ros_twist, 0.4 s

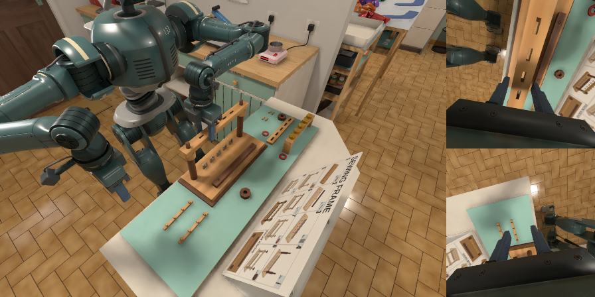R 372 -370 242, 0 0 -100, -100 1 0, 42. L 379 -61 210, 0 1 -100, 100 -1 0, 46. Base. Camera 762 -433 712, -43 52 -74, 78 62 -2

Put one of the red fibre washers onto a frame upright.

right_twist: {linear: {x: 0.000, y: 0.000, z: 0.000}, angular: {x: 0.00, y: 0.00, z: 0.00}}
right_gripper: {position: 0.042}
left_twist: {linear: {x: 0.017, y: 0.072, z: 0.083}, angular: {x: 0.00, y: 0.00, z: 0.25}}
left_gripper: {position: 0.049}
cmd_vel: {linear: {x: 0.000, y: 0.000}, angular: {z: 0.000}}
